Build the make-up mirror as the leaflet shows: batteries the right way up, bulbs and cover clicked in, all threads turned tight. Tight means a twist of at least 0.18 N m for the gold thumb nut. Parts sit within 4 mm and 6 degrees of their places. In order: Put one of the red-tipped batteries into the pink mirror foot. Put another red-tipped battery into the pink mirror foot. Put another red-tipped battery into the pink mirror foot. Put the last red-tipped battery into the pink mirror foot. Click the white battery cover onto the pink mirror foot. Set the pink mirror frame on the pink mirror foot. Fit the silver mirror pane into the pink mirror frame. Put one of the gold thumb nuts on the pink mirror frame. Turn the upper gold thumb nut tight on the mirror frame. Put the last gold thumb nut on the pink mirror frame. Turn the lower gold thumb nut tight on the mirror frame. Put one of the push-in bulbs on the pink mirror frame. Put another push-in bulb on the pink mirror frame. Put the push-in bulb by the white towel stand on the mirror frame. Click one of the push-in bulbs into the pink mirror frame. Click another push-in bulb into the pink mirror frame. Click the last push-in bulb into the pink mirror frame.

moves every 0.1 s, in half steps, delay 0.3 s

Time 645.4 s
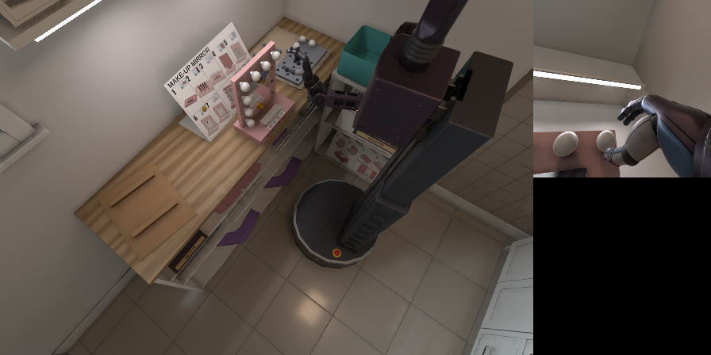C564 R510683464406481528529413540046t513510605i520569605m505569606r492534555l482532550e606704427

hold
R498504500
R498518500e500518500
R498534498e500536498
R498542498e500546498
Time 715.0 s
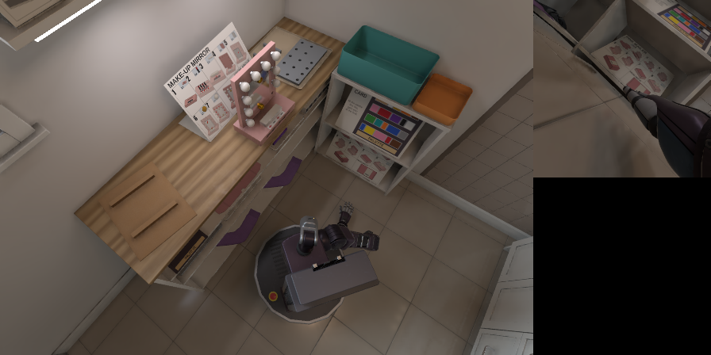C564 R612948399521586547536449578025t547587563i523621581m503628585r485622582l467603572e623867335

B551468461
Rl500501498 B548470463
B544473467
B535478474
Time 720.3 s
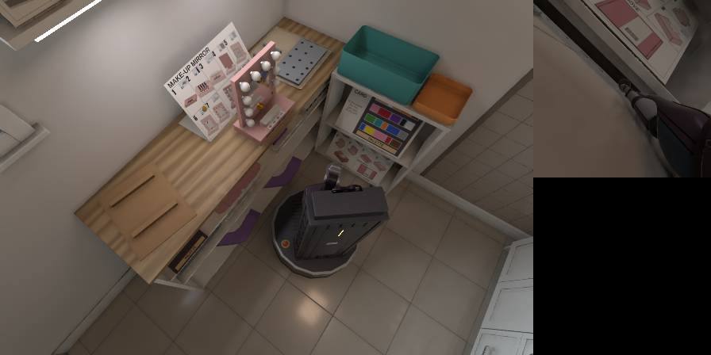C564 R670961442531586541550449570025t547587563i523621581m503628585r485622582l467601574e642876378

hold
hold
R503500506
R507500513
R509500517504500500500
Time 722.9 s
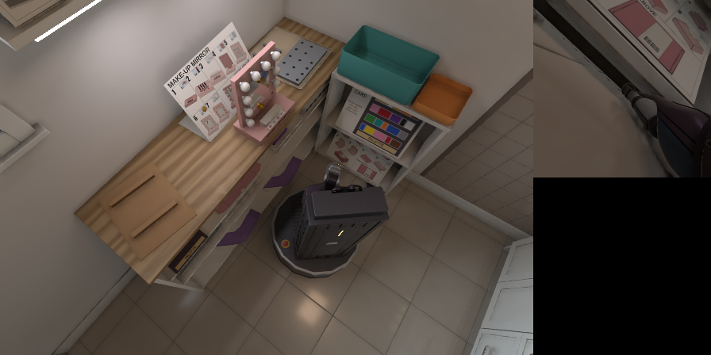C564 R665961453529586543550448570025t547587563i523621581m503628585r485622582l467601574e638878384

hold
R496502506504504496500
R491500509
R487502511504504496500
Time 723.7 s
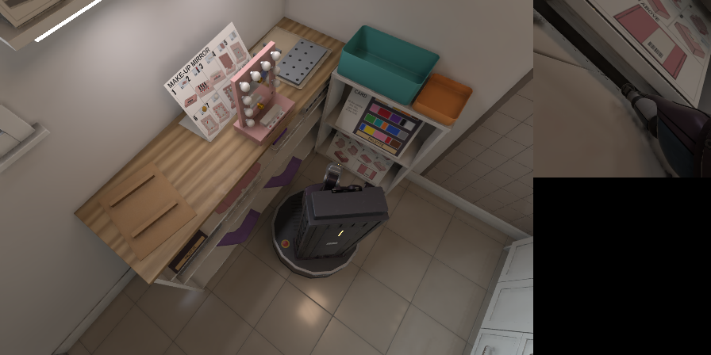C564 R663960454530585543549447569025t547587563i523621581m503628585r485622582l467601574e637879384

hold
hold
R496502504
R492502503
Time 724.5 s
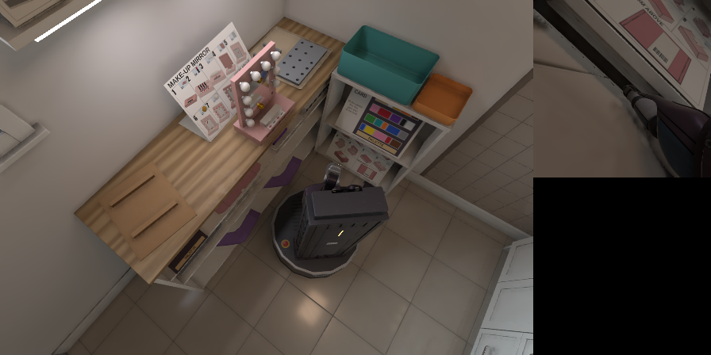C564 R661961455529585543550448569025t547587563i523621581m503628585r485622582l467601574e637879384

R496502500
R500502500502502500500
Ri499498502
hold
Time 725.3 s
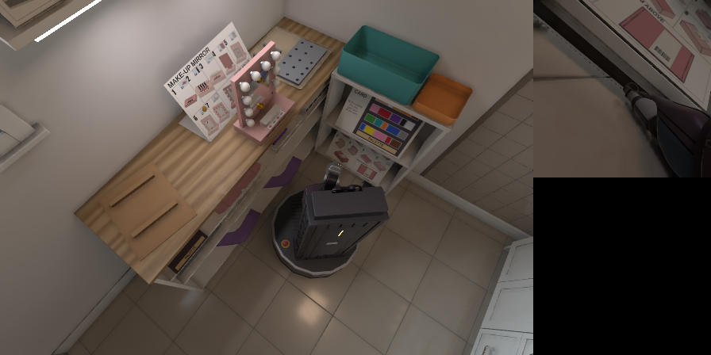C564 R659961455524587543554452569025t547587563i523622580m503628585r485622582l467601574e637879384

R494502479e505498492
R492500481i500501500e502498494
R491500483
R493500483
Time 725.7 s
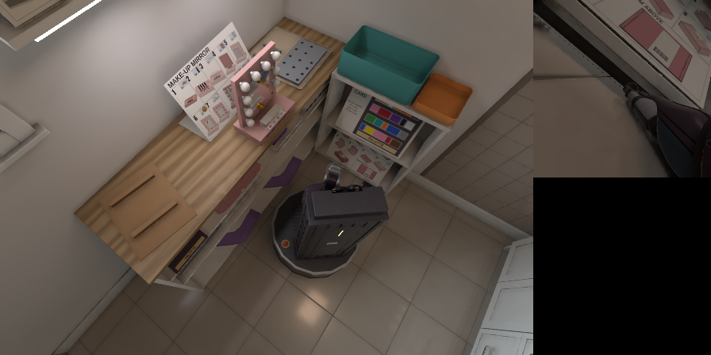C564 R658962453524588542554452569024t547587563i522619582m503628585r485622582l467601574e638878382

R495500484i500501499
R497500490i500501498
hold
hold
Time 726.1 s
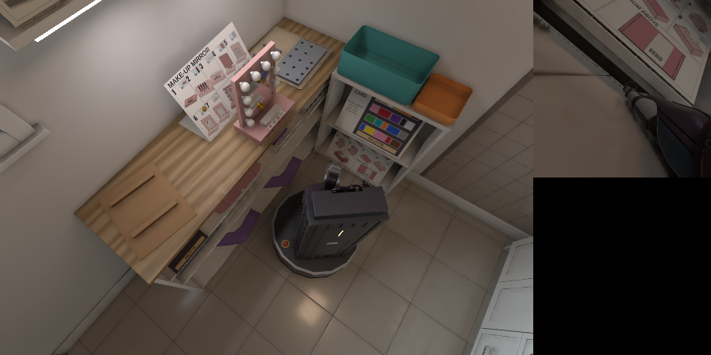C564 R657962450524588542554452569025t547587563i522621582m503628585r485622582l467602574e639878380

R508500495i500501499
R519500494
R527500494502500496500
R528500500i501501498
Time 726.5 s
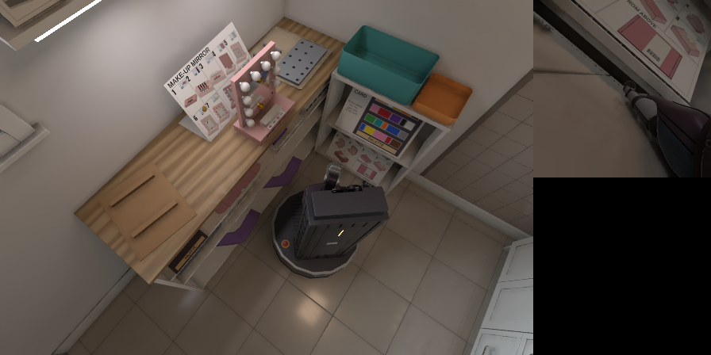C564 R656962449524588542554452569024t547587563i522620583m503628585r485622582l467602574e639878380

R523500510
R519500518
R516500523i500501499
R514500523
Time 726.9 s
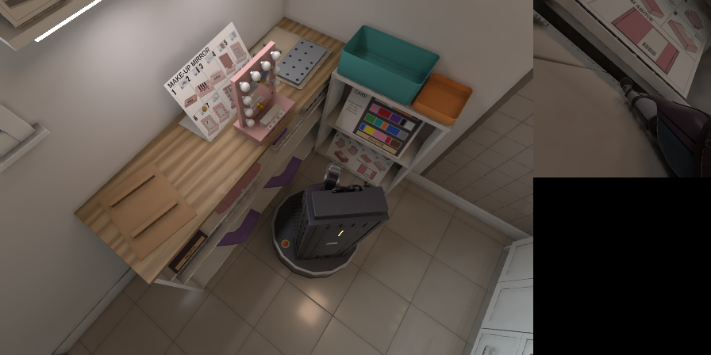C564 R661962448525588541554452569025t547587563i522621582m503628585r485622582l467602574e640877381

R514500523
R512500519i500502498
R507500511
R502500504
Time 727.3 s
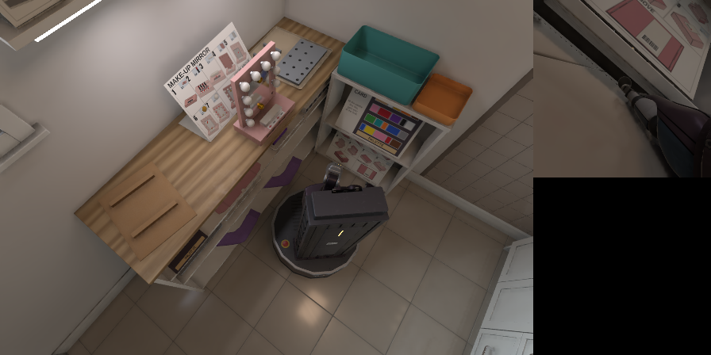C564 R664961452525587542554452569025t547587563i523621582m503628585r485622582l467602573e639877384

R500500502
hold
hold
R504500504
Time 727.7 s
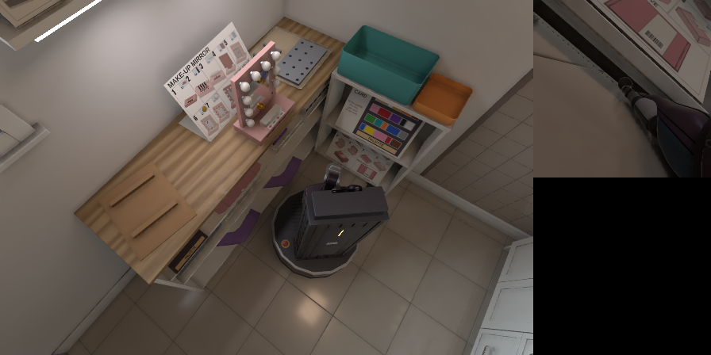C564 R666961454525587542554452569025t547587563i523621581m503628585r485622582l467602573e638878386

R505500508
R507500511
R507500511
R507500511
R505500510
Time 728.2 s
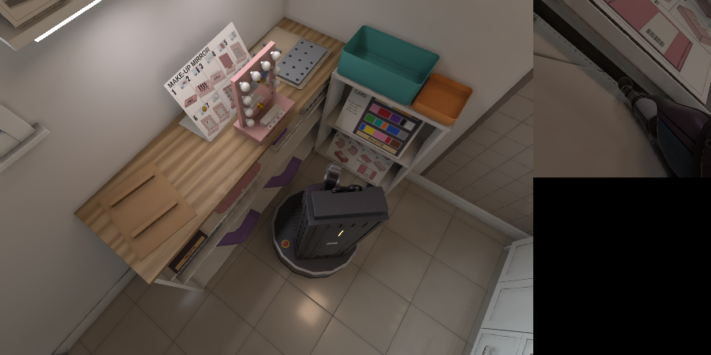C564 R667961455525587542554452569025t547587563i523621581m503628585r485622582l467602573e638878387

hold
hold
hold
R489500507
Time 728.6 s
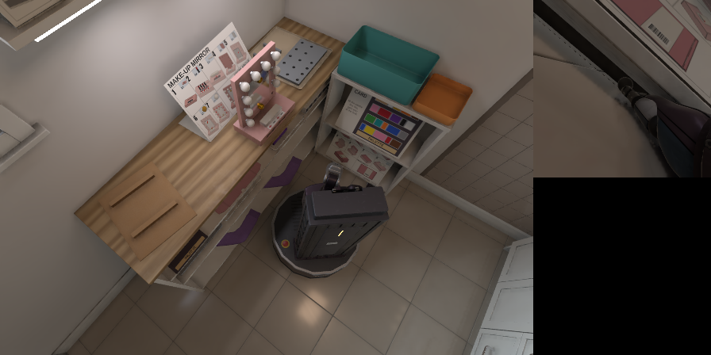C564 R668961457525587542554451569025t547587563i523621581m503628585r485622582l467602573e637878389

R481500512
R475500514
R473500512
R473500510
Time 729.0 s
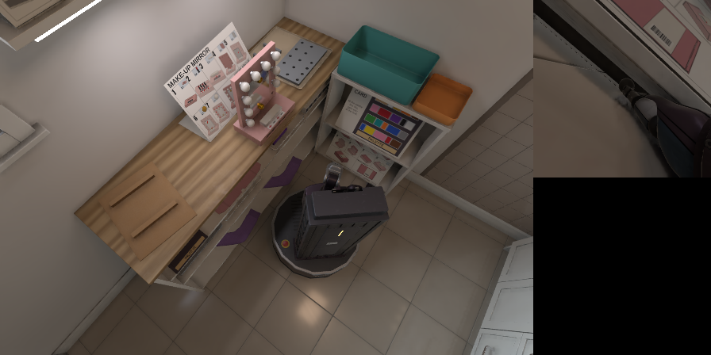C564 R666961459525587542554451569025t547587563i523621581m503628585r485622582l467602573e636878389

R475500508
R486500505
hold
hold
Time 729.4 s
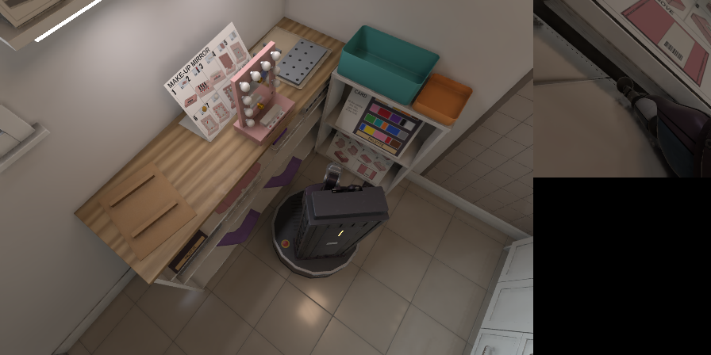C564 R661961461524587542553451569025t547587563i523621581m503628585r485622582l467602573e635879389

hold
R488500497
R476500496
R472502494
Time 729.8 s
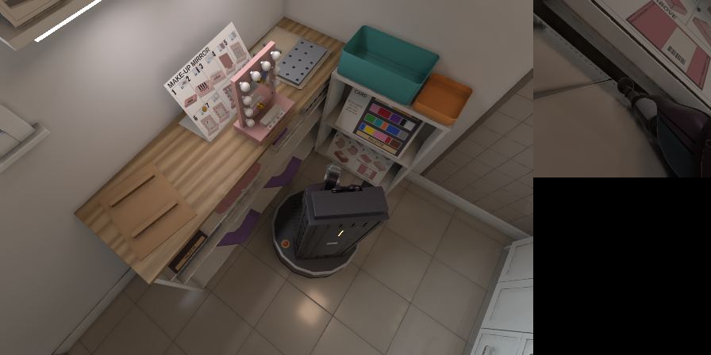C564 R660961461524587542553451569025t547587563i523621581m503628585r485622582l467602573e635879389

R472502494i500499500
R470502494
R472502496i501499501
R472502496
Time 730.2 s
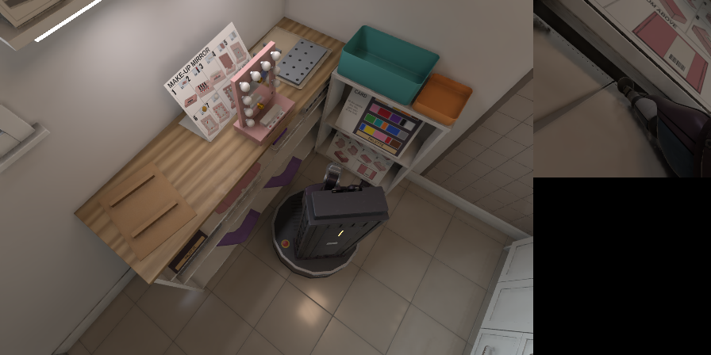C564 R655961460524587542554451569026t547587563i522622580m503628585r485622582l467602573e635880387

R474504496i503498501
R484504497
R492504499i504498501
Ri504498501
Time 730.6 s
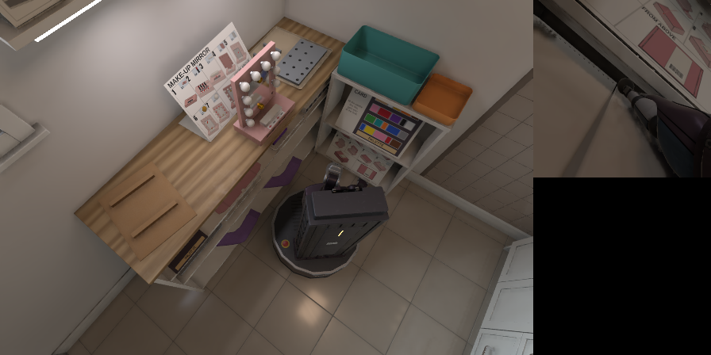C564 R650961459525587543554450568026t547587563i521622580m503628585r485622582l467602573e633881385

Ri504498501
R496504498i504498500
R490504495i505497501e502500502
R483504491i503499499l499502498
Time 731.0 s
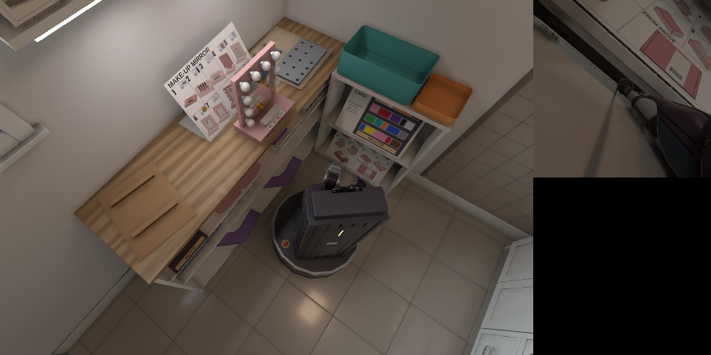C564 R649961459525587543554450568026t547587563i521622580m503628585r485622582l467602573e633881385

R479502486i501501498
R477502486i500503496
R479502486i498500501
R479502486i497500501
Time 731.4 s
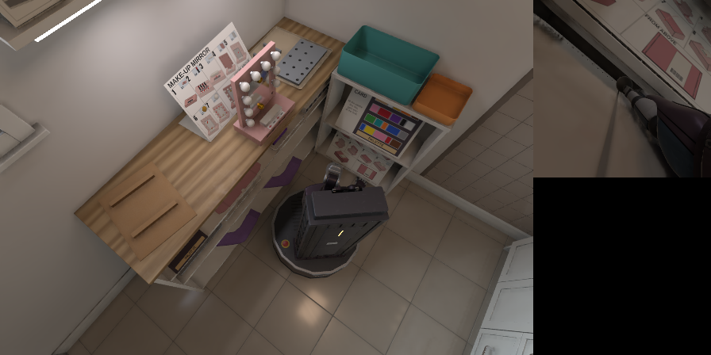C564 R646961457524587542554452569025t547587563i526621579m503628585r485622582l466604571e634881384

R481502488i498500502
R483502491i499498503
R489502493i499497504
R494502496
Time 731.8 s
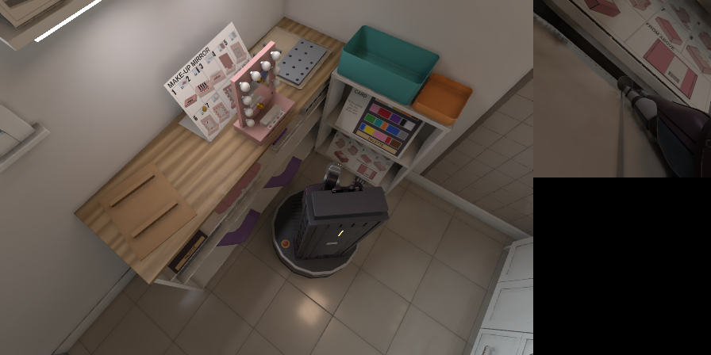C564 R642961455524587542554452569026t547587563i523623578m503628585r485622582l466604571e633882382

Ri501497504
hold
R498502498i502496505
R493502491i502495506
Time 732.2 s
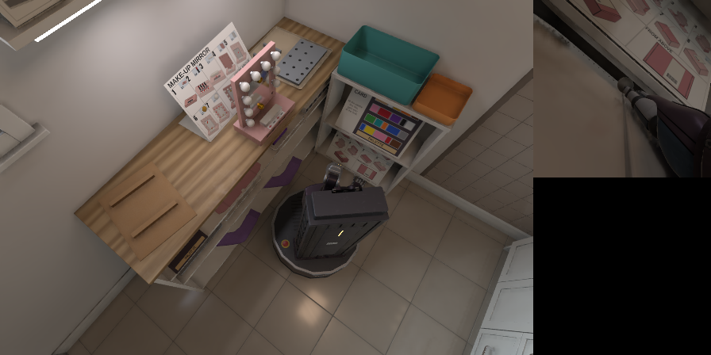C564 R641961454524587542554451569026t547587563i521623578m503628585r485622582l466604571e633882381

R485502485500500498500i502494507
R481504482
R481504484i502494507
R481504482i502494507
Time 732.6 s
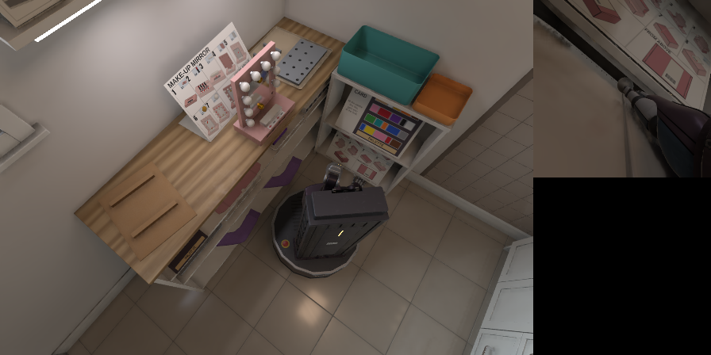C564 R639961452525587542554451569026t547587563i522622579m503628585r485622582l466604571e633882380

R483504485
R491502491i500501498
Ri499503496
Ri499504496
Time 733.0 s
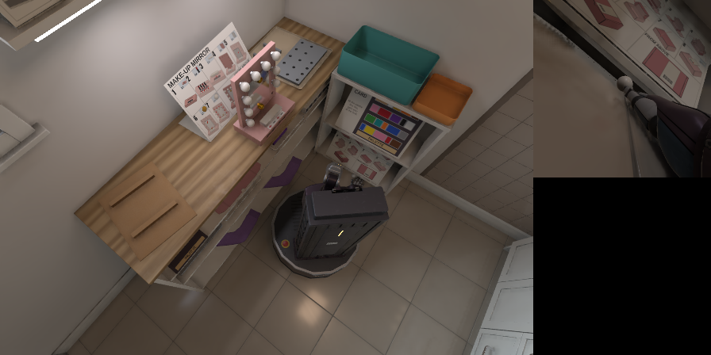C564 R636962449524588541554452570023t547587563i523617586m503628585r485622582l466604571e632882377

hold
B499501500
B493506500
R500500498 B482515500
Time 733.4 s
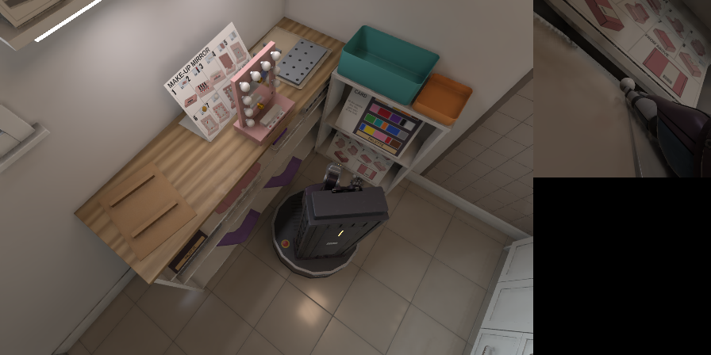C564 R635962449524588541554452570025t547587563i523621581m503628585r485622582l466604571e632882377

B473523500
B472524500
B481516500
hold
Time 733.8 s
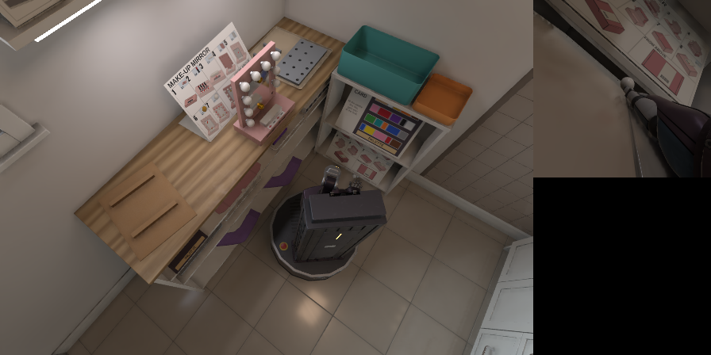C564 R629962440524588541554453570025t547587563i523621581m503628585r485622582l466604571e627882370

hold
hold
hold
hold
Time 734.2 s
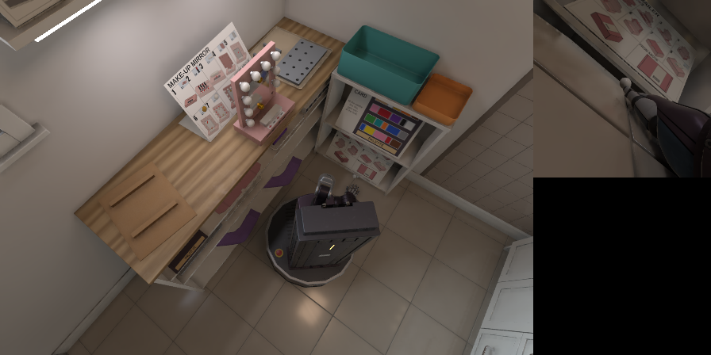C564 R626962436524588542554452569025t547587563i523621581m503628585r485622582l466604571e623882364

R506492504500500496500
R511482511500500494500
R515478513503500492500
R515478513503500492500
R513480513503500492500
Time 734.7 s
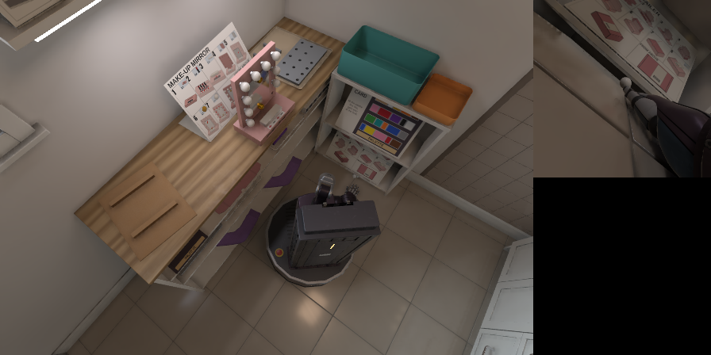C564 R627961437526587541553452570025t547587563i523621581m503628585r485622582l466604571e624882365

R513482511501500492500
hold
hold
hold
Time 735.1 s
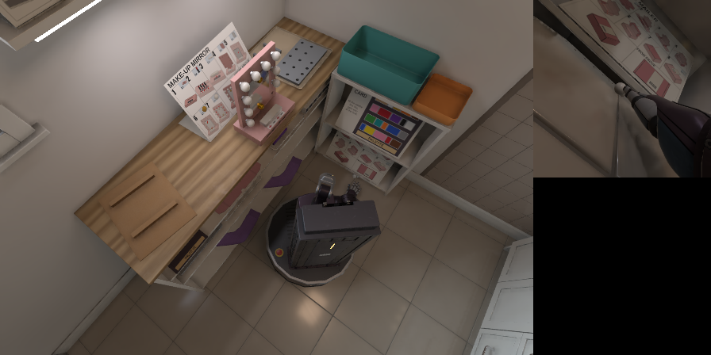C564 R630956439530585542550448569025t547587563i523621581m503628585r485622582l466604571e626881365

R495480494
R491460489500496496500
R493458493497488488500
R494468502494480481500
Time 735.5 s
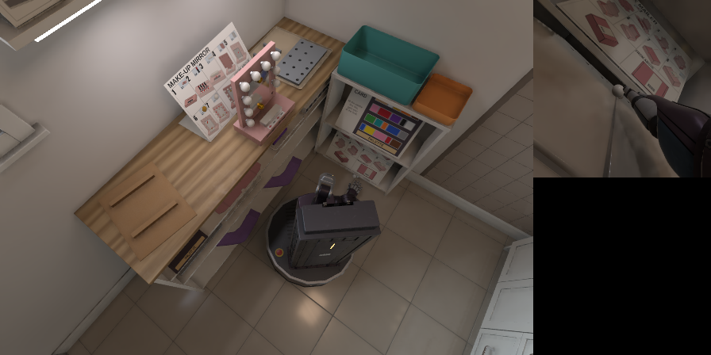C564 R630955440531585542550447569025t547587563i523621581m503628585r485622582l466604571e627880364

R497476508492474477500
R499484512492474475500
R501488514492474475500
R499490514492474475500
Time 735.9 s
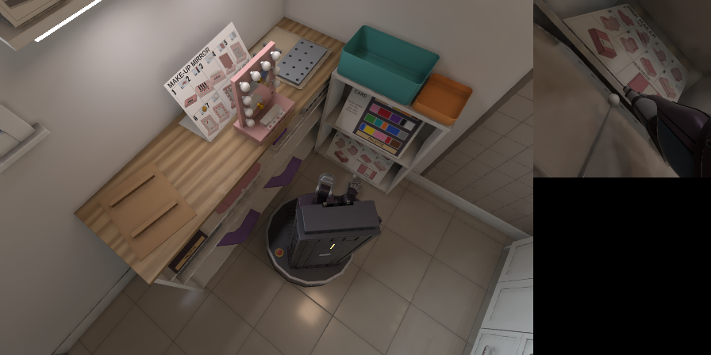C564 R629947439535583543537445575025t547587563i523621581m503628585r485622582l466604571e633876363

R501488514492474475500
R501488514490474475500
R501486514490474477500
R499488514492474477500
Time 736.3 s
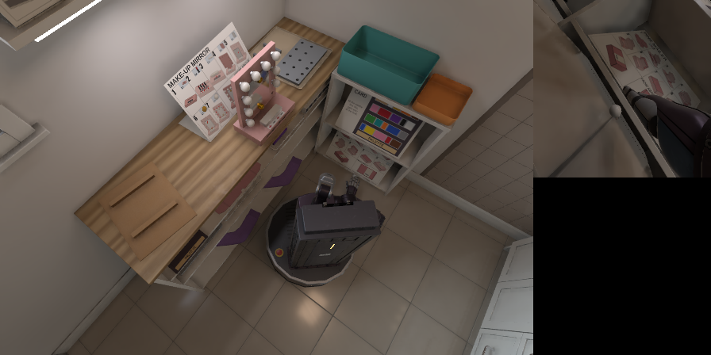C564 R629944442542578546508446584025t547587563i523621581m503628585r485622582l466604571e636873365

R499488514492474475500
R501488512492474475500
R501488512490474477500
R501488514490474475500
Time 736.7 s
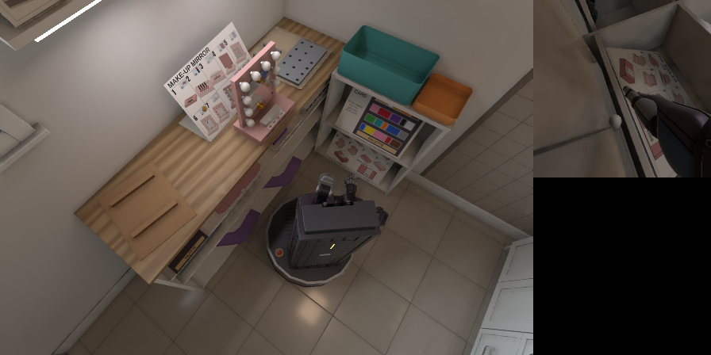C564 R629942445546574549485452586025t547587563i523621581m503628585r485622582l466604571e640869367

R501488512492474475500
R501488512492474477500
R501488514492474477500
R501488514490472475500
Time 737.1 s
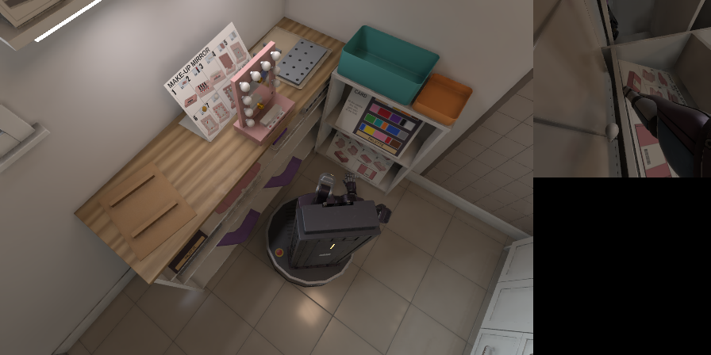C564 R630939448550568554458464583025t547587563i523621581m503628585r485622582l466604571e643865370

R503488514490474475500
R501488512492474475500
R501488512492474477500
R501486512492474477500
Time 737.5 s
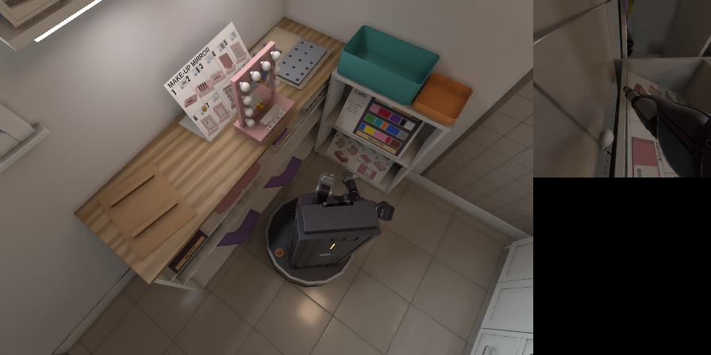C564 R630936451550563559439477576025t547587563i523621581m503628585r485622582l466604571e647860373

R501488512492478479500
R501492510493482483500
R500494506497490490500
R500498502498496496500
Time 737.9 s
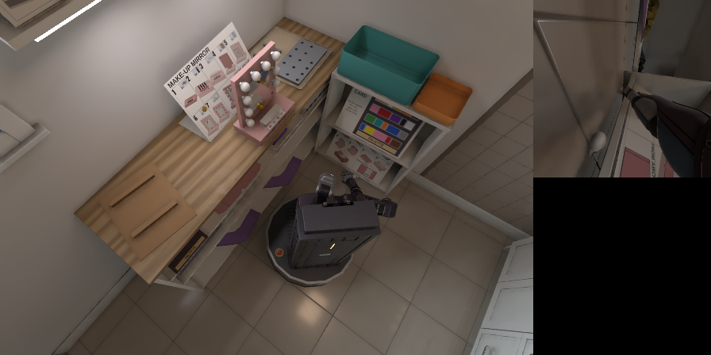C564 R630934454549558565423494564025t547587563i523621581m503628585r485622582l466604571e649856375

hold
hold
Ri500501499
Rt509494503i500497503m500498502r500499501
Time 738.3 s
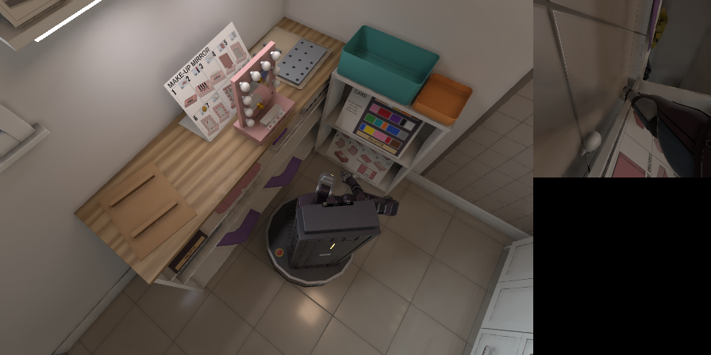C564 R630933455548557567419500559025t547587563i523621581m503628585r485622582l466604571e650855376

Rt519473517i499487513m501490510r500483512l501494506
Rt511447532i498476519m502477516r503440516l506463517
Rt482428538i498475517m502467516r506418487l513436501
Rt451428525i498481511m501475510r506437459l514440473
Rm500485504l504467466
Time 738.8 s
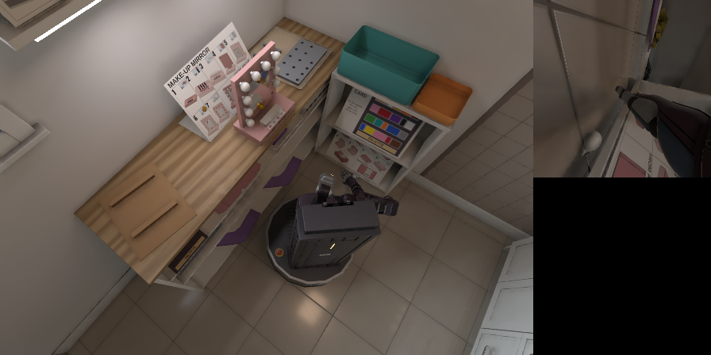C564 R630933455548557567419500559038t564562579i521608594m504617596r486597597l468592581e650855376

Rt472475499m500494501r501496481l505493477
Rt489491497r500499495l503500492
R500500500t496506500i500495501m500493500r500500498l502500497
R504506504t498513501i500488501m500487500
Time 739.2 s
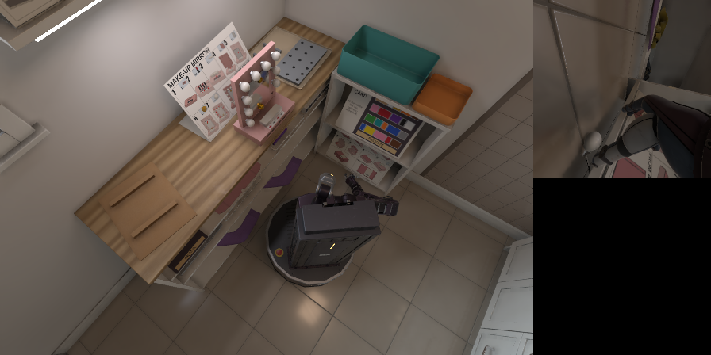C564 R630933455548557567419500559081t517493604i520588605m505591605r492534557l481532553e650855376

R507514509m500488500
R507516511i501494499m500489500
R507516511t500504499i501500499m500495500
R509516513t500502498i500498499m500496500
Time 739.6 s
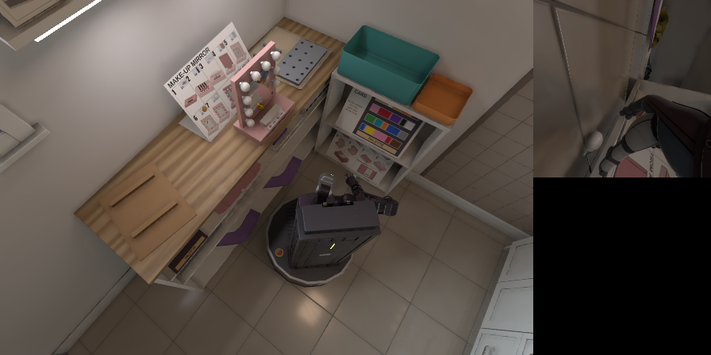C564 R631935456548557567419500559064t512501606i519576606m505579605r492534556l482532551e649856376

R507514511t500501499i500497500
R504508504i500499500m500498500
Ri500499500m500499500
Ri500499500m500501500
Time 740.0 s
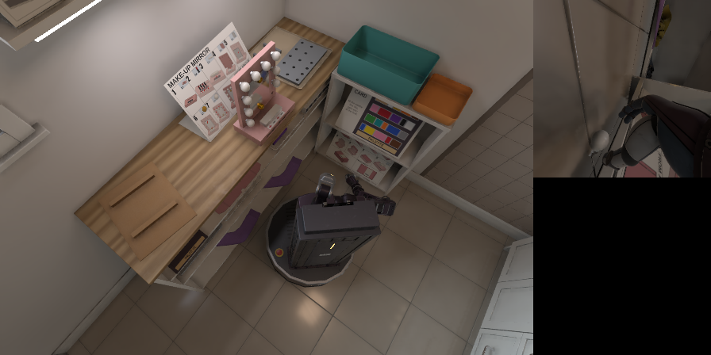C564 R633938458548557567419500559055t513506604i520574605m505573605r492534556l482532551e647859378

Rm500501500
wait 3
R505508508
R513518517
R514522521
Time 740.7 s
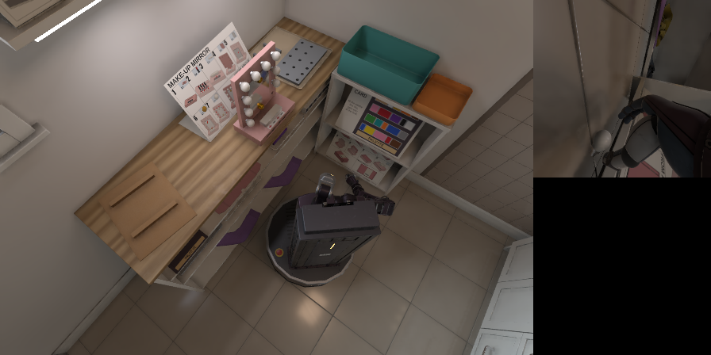C564 R633939458548557566419500559055t513505604i520573605m505573605r492534556l482532551e646860378

R514522521
R512518521
R511516517
R511512513
